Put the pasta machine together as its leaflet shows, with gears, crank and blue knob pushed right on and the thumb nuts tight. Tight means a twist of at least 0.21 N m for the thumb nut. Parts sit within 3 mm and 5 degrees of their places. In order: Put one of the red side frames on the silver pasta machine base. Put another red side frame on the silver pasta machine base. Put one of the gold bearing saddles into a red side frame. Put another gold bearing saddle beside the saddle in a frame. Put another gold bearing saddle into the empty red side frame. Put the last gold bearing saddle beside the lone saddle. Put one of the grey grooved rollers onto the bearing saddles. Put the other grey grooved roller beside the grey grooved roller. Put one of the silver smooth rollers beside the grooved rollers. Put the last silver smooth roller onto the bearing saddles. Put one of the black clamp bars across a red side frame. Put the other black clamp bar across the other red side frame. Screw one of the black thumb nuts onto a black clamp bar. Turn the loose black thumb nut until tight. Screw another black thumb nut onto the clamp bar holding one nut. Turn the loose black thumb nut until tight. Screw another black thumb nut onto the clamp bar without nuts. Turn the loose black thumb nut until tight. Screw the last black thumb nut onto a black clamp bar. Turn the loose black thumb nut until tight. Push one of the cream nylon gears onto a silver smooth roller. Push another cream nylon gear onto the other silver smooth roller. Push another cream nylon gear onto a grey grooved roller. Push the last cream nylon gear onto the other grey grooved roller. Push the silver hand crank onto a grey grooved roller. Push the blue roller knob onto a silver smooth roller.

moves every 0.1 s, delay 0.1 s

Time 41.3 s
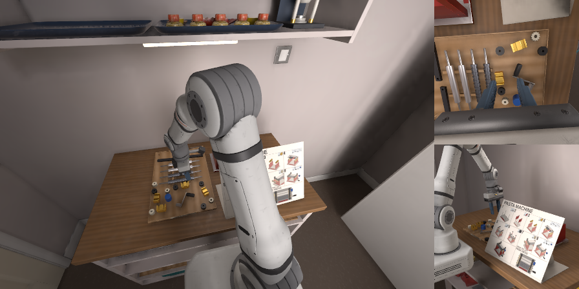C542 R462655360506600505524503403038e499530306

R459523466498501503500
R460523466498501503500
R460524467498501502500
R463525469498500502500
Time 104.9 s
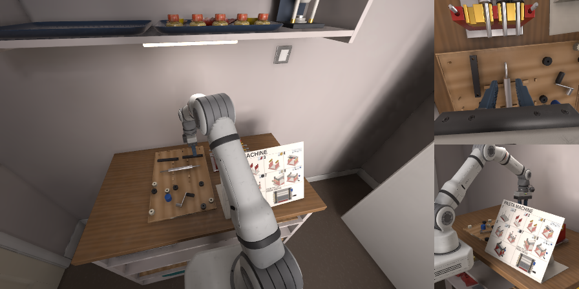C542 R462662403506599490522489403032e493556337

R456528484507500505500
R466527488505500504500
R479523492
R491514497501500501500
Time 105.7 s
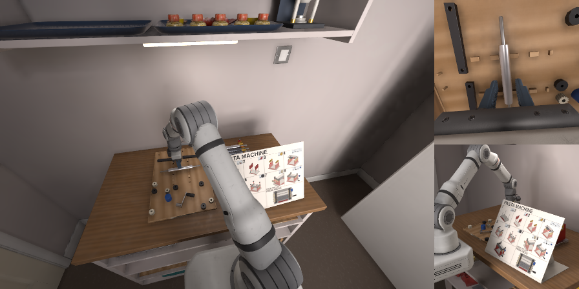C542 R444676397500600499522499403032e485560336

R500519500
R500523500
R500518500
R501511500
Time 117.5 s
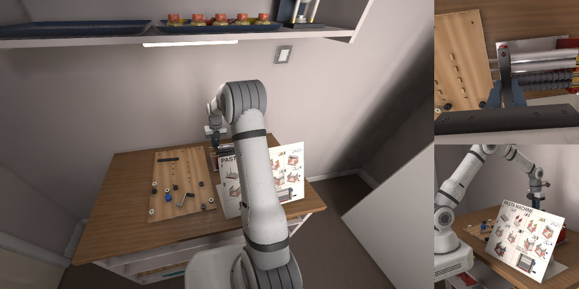C542 R496653412501600500598500520017e514545335

hold
R499502500500499500500
R500504500
R500506500
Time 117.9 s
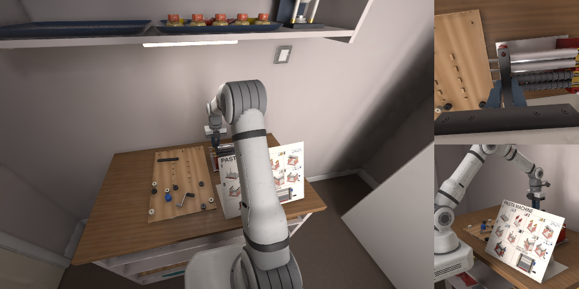C542 R496653412500600500598500520017e514545335

R500506500500500501500
R500506500
R500505500
R500505500
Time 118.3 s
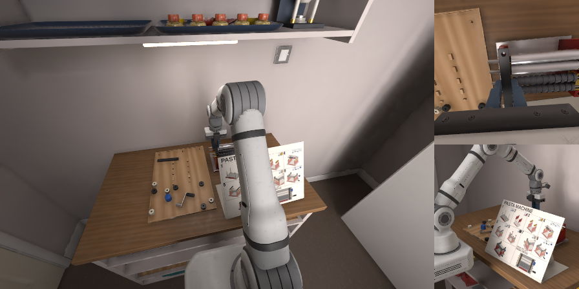C542 R496655412500600500598500521017e514546336

R500506499
R500506499
R500505500
R500504500
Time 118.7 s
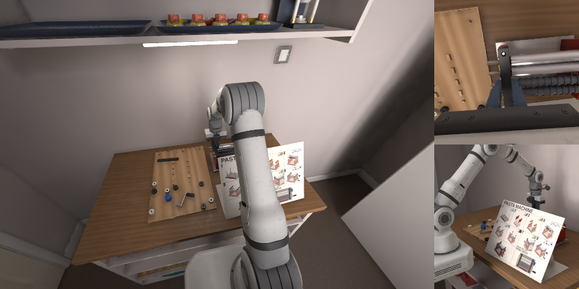C542 R496658412500600500598500521017e514547337

R500503501
hold
R499502501
R498502500
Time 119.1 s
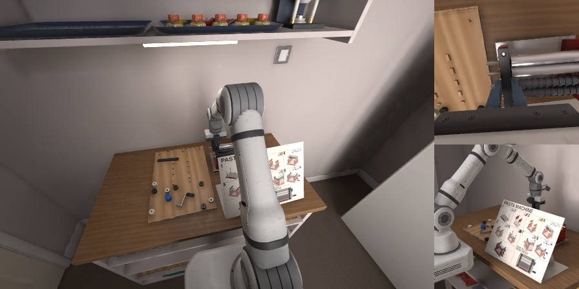C542 R496659413500600500598500521017e513548338

R499500498
R500499497
R501499498
hold
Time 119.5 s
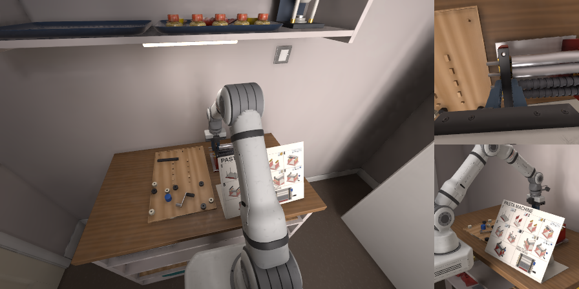C542 R496659412500600500598500521017e513548337

R502499500
hold
R500501500
R499502500
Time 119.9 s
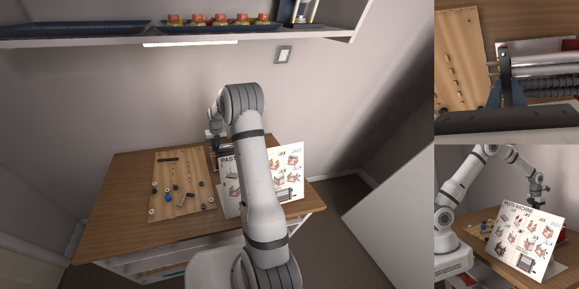C542 R496659412499600500598501521017e514548337

R499503500
R500503500
R500502499
hold
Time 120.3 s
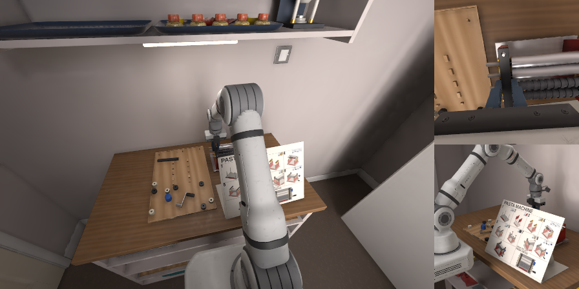C542 R496660413500600500598500521017e513549338

hold
R500500500500500500510
R500500500500500500507
hold
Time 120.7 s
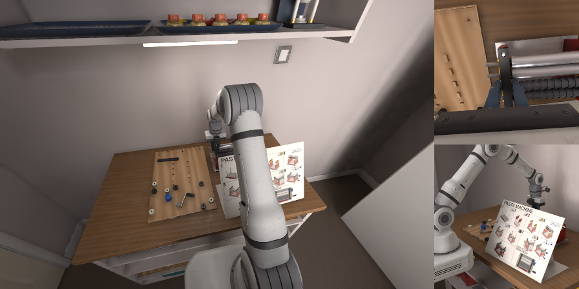C542 R496660412500600500598500521025e513549338

hold
hold
R500492500
R500481499500500500506
R496472499500498500500
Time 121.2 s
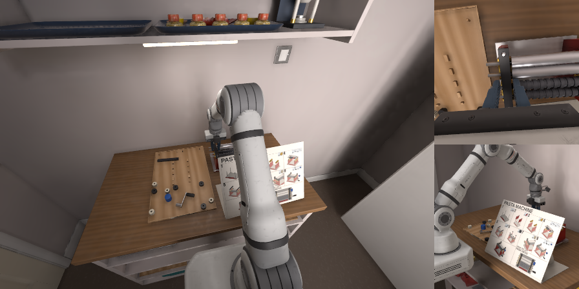C542 R496659412500600500598500521024e514548338

R489471500500494500500
R475479502500488500500
R461488502500483500500
R451498502500478500500
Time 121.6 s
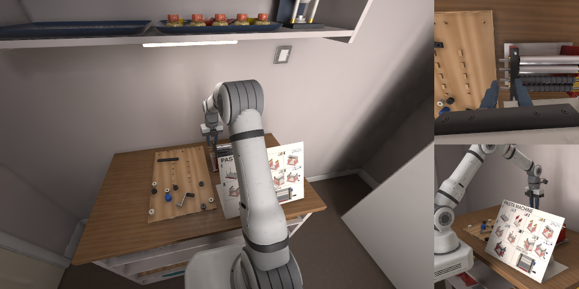C542 R489649413500600500595500532030e512545334

R448505502500474500500
R449512502500471500500
R449515503500469500500
R449517503500468500500
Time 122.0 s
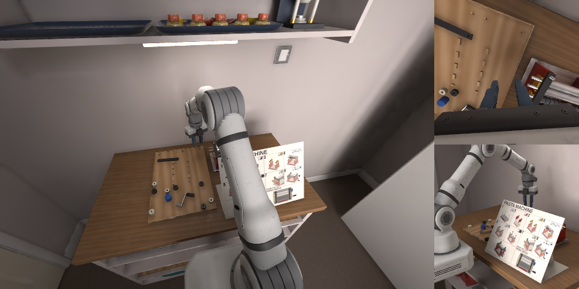C542 R469651414500600500577500564030e502550336

R449518503500467500500
R451519502500467501500
R451520502501468501500
R452522502501470501500
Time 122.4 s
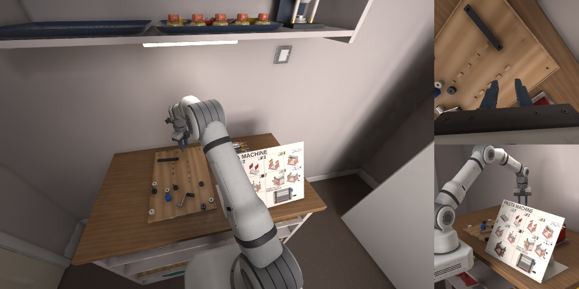C542 R446660415500600500535500594030e488564341

R452523502500471500500
R454525502500474500500
R456526502500477500500
R466525502500483501500
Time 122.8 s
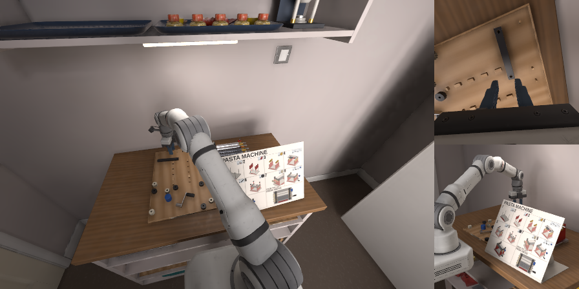C542 R429669416500600500502500600030e479575343

R478522501500489501500
R490514501501495500500
R496506500501498500500
hold
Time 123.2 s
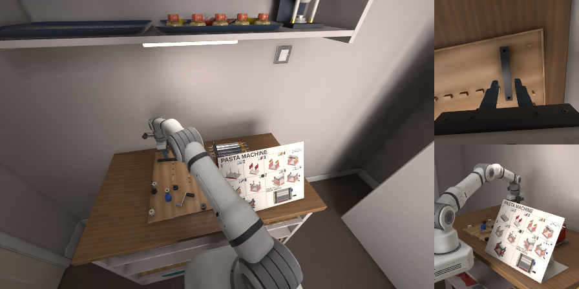C542 R421676416501600500487500599030e473588345

hold
hold
hold
R501509500
R501519500
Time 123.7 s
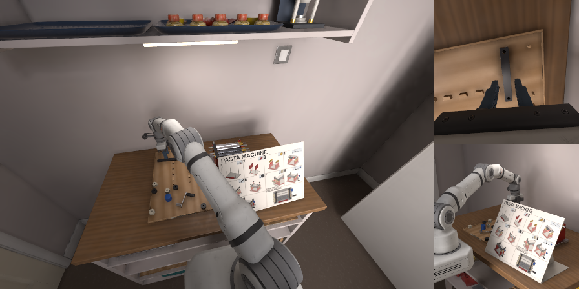C542 R421677416500600500487500599030e473589345

R501524500
R500519500
R500510499
hold
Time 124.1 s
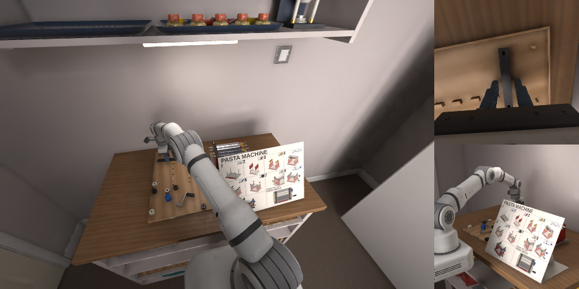C542 R421684416500600500487500599030e472592346

hold
hold
R500500500500500500470
hold
hold
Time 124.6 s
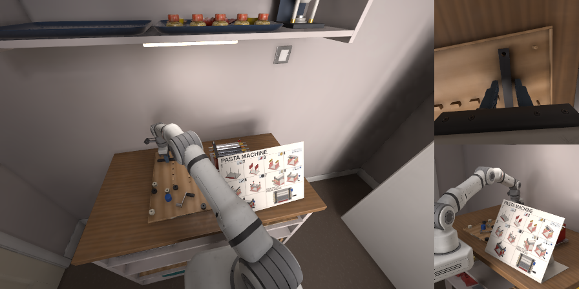C542 R421685416500600500487500599030e472593346

hold
hold
hold
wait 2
R504483500500502500500
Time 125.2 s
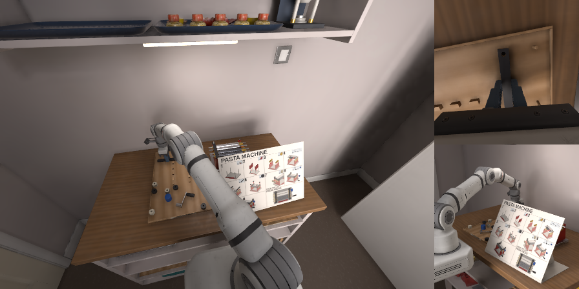C542 R421685416500600500487500599017e472593346

R509467500500504501500
R522457501501508501500
R534460501500512500500
R544464502499515499500
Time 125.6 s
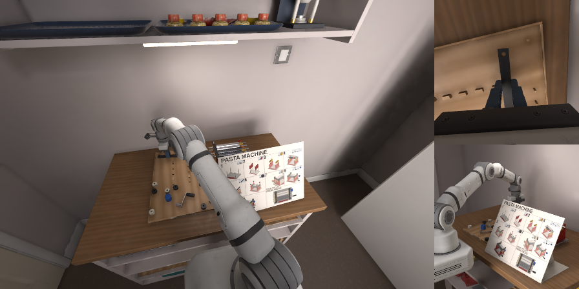C542 R425675416499600501493499600017e475583345

R549469502498516499500
R552473501498517499500
R552476501499518499500
R552479502499519499500
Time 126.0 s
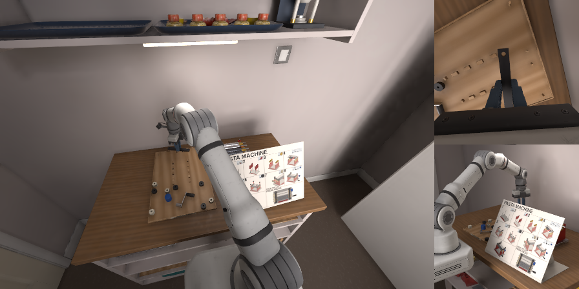C542 R444662417500600499515501599017e487568343

R552481502500520499500
R551484502500520499500
R551485501500520499500
R550486502500520500500
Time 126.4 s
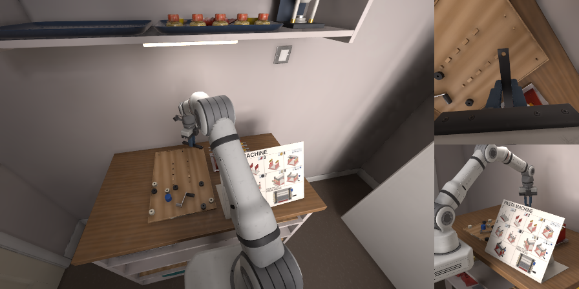C542 R467654418501600499545501589017e501555340

R550487502500520500500
R549489502500520500500
R549490502501520500500
R550491502501520500500
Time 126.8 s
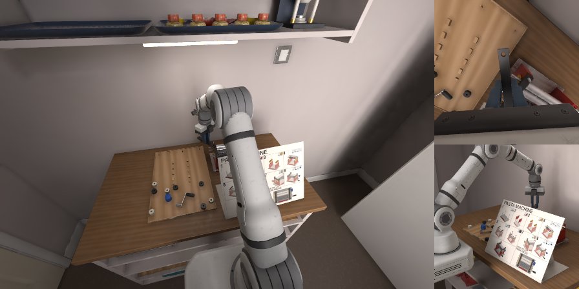C542 R485649419500600499566501575017e509551339

R551491502501519500500
R552493502501519500500
R553494503501520499500
R555497502501520499500
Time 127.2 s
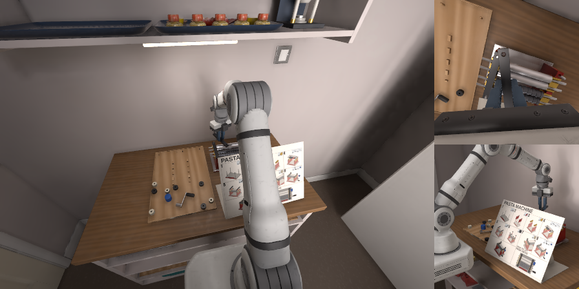C542 R506646420499600500584500555017e519546337

R556500502500519500500
R554505502500517500500
R548510502499515500500
R531516500499510499500
